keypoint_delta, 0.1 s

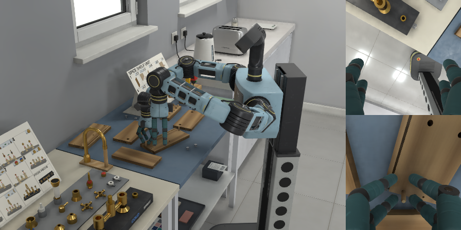R -129 1006 1818, 0 100 0, 89 0 -45, 15, tips 19 -16 131, 19 15 131, -19 16 131, -19 -16 131. L -50 724 1353, 0 100 0, -4 0 100, 112, tips 19 66 131, 19 -66 131, -19 -66 131, -19 66 131. Base. Camera 1869, 0 43 90, 100 0 0

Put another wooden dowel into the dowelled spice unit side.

R500491500496499503504499499t500500500i500500500m500500500 L500500500500500500500500500 B500500500
